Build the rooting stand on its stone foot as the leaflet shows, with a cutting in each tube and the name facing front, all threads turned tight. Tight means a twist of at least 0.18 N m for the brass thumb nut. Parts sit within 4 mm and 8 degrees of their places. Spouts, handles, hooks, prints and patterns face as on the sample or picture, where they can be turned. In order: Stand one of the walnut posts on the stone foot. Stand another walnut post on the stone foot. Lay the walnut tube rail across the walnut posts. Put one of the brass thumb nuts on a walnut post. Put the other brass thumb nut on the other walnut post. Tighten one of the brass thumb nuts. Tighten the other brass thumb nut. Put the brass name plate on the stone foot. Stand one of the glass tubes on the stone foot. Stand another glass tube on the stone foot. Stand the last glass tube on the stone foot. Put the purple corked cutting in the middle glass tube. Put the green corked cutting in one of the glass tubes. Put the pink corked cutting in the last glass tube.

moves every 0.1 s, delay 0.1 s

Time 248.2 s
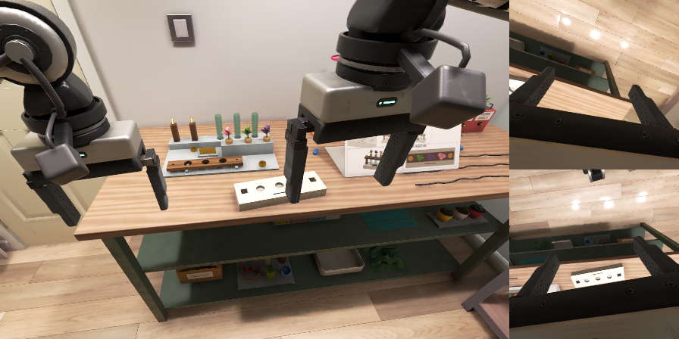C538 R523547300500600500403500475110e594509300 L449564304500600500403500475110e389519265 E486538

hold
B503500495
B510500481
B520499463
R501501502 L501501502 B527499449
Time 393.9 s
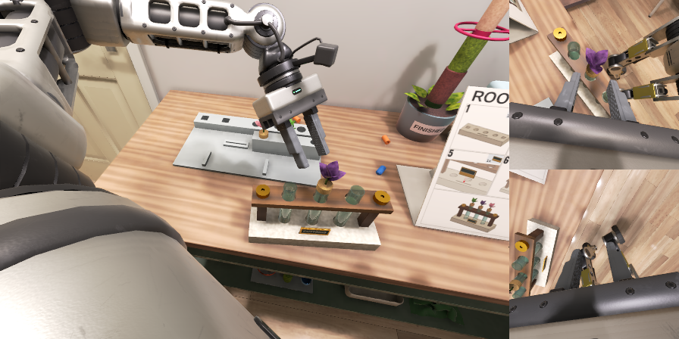C549 R578565271500600500551500414036e612504208 L523570318542573446421500438040e429522336 E540549

L491486517504499503500e498492498
L495494519509499507500e504487500
L501506523516499513500
L505516527522498518500
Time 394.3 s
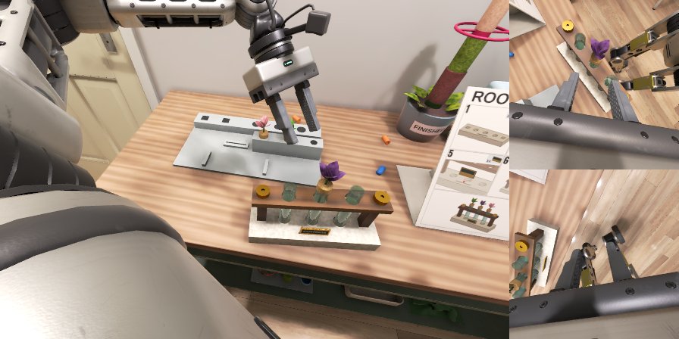C549 R578565271500600500551500414036e612504208 L519565327537581455422500437044e430517335 E540549

L509522530526498521500
L510524530527498523500
L511524530528498523500e556479503
L511524531528498523500e560481498
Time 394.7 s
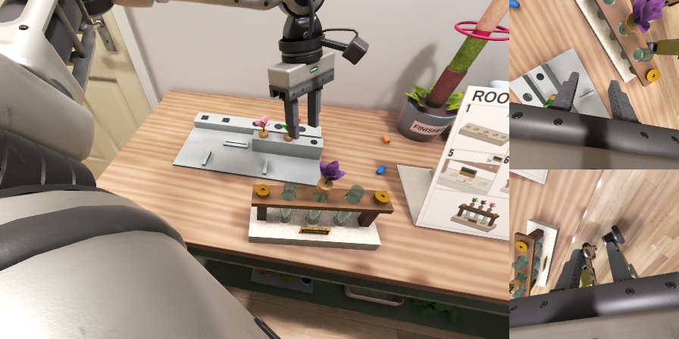C549 R578565271500600500551500414036e612503208 L523574340507599491424499435044e451508338 E540549

L510523531527498523500
L510522530527498523500
L508521529526498523500e563512489
L506521528524498521500e554523489
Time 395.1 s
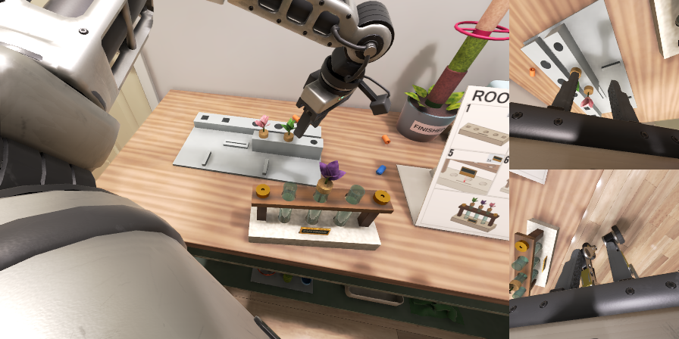C549 R578565271500600500551500414036e612503208 L527584353471591531426500432044e479507335 E540549

L501520523518499516500e538524491
L496519517511500510500e520522496
L493516512505500505500e502521503
L492513508
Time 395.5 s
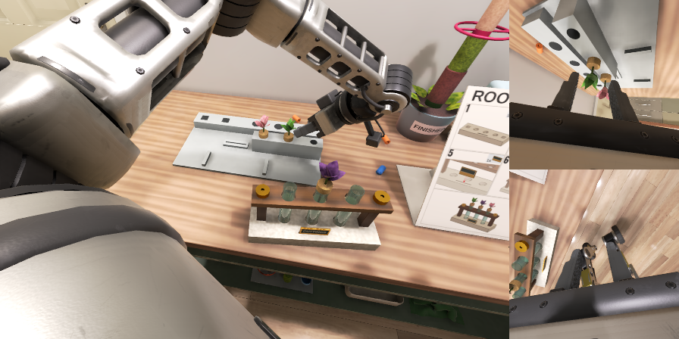C549 R578565271500600500551500414036e612503208 L527592363453573549428500431044e489518333 E540549

L495508505
hold
hold
L497505503
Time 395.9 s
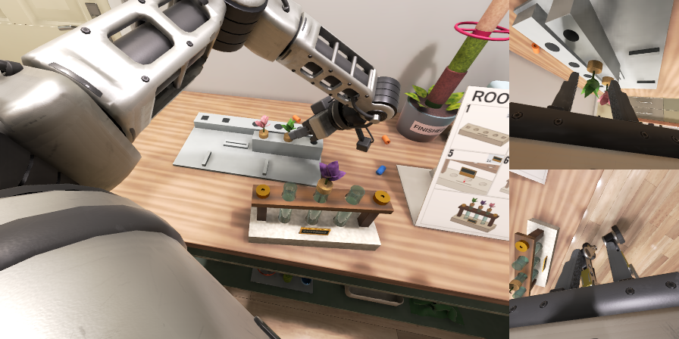C549 R578565271500600500551500414036e612504208 L525595364453573550428500431044e488519334 E540549

L494510507
L491515509e491512505
L490517510e490517506
L491514509500500499500
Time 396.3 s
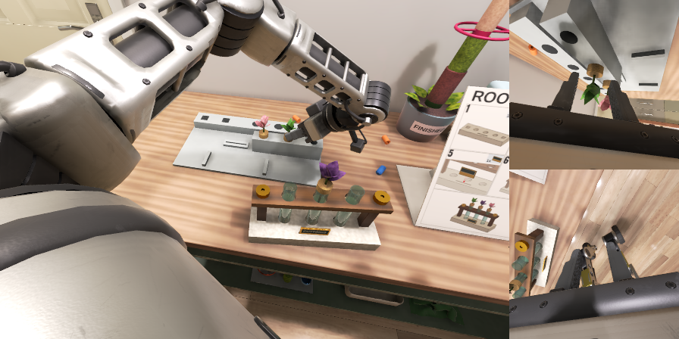C549 R578565271500600500551500414036e612504208 L522600367453573549428500431044e485524336 E540549

L495509506
L498505503
hold
hold
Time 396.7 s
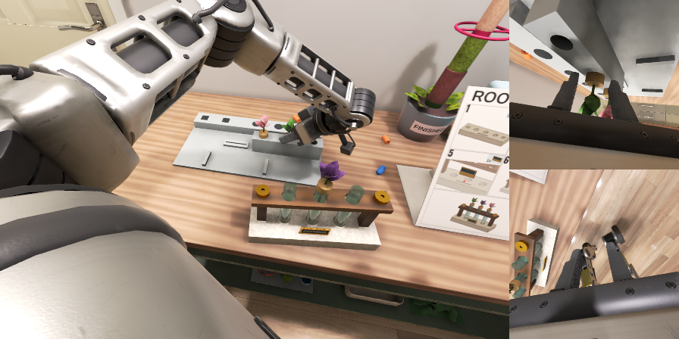C549 R578565271500600500551500414036e612504208 L520603370453573549428500431044e484526336 E540549

L500499500500500500497
L500499500500500500496
hold
L500500500500500500497
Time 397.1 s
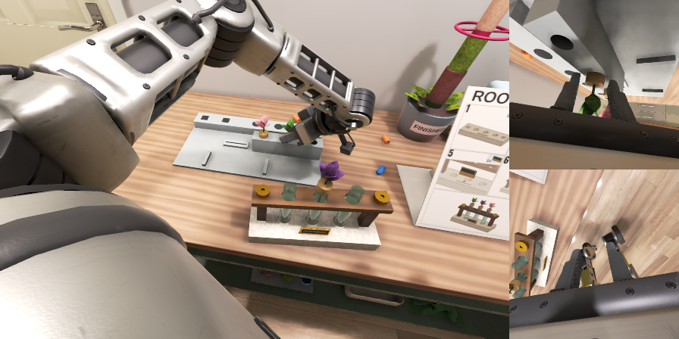C549 R578565271500600500551500414036e612504208 L520603370453573549428500431040e484526336 E540549

hold
L500500500500500500497
hold
L500500500500500500497
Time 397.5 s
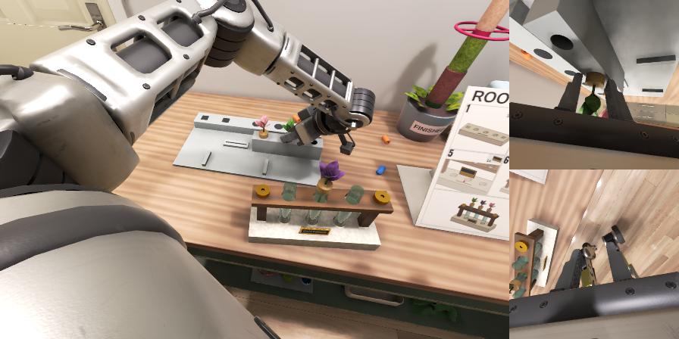C549 R578565271500600500551500414036e612504208 L520603370453573549428500431034e484526336 E540549

hold
L500500500500500500497
hold
L500500500500500500497
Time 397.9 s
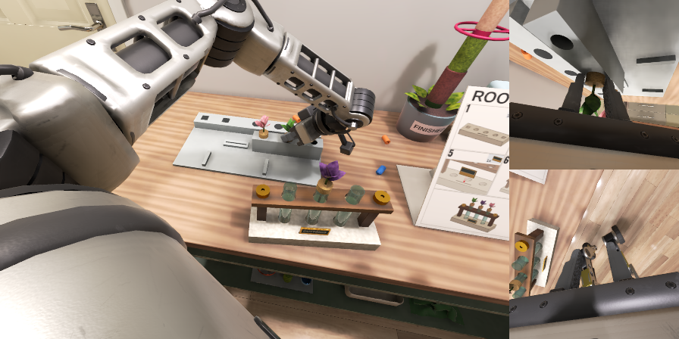C549 R578565271500600500551500414036e612504208 L520603370453573549428500431028e484526336 E540549

hold
L500500500500500500497
hold
hold
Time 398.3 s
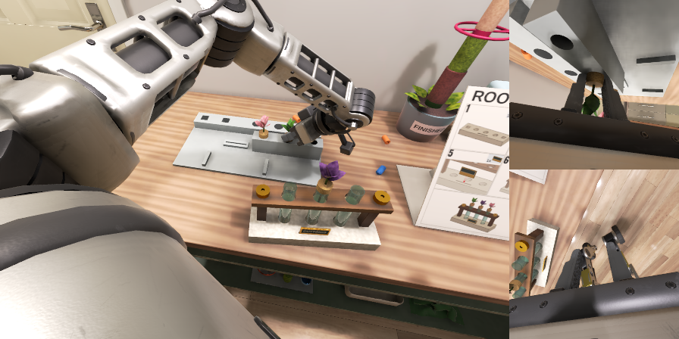C549 R578565271500600500551500414036e612504208 L520603370453573549428500431024e484526336 E540549

hold
L500500500500500500497
L500500500500500500496
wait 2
L500490500
